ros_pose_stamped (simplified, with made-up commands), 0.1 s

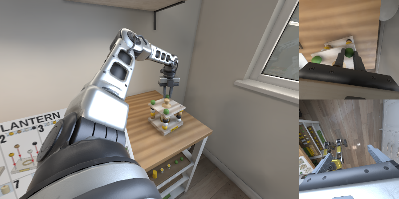R 305 -352 446, 0 0 -100, 0 -100 0, 110. L 459 552 154, 0 0 -100, 93 -36 0, 26. Base. Head 62 30. Camera 83 80 466, 41 77 -50, 88 -47 0
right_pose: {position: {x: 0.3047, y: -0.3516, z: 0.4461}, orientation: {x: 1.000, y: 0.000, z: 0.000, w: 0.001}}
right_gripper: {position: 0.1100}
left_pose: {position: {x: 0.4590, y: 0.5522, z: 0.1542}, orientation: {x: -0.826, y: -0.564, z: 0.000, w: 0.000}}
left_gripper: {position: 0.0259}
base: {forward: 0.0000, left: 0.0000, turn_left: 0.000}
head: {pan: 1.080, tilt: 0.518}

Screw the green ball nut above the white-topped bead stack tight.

right_pose: {position: {x: 0.3050, y: -0.3516, z: 0.4460}, orientation: {x: 1.000, y: 0.000, z: 0.000, w: 0.001}}
left_pose: {position: {x: 0.4590, y: 0.5522, z: 0.1541}, orientation: {x: -0.942, y: -0.335, z: 0.000, w: 0.000}}
left_gripper: {position: 0.0119}
head: {pan: 1.078, tilt: 0.519}
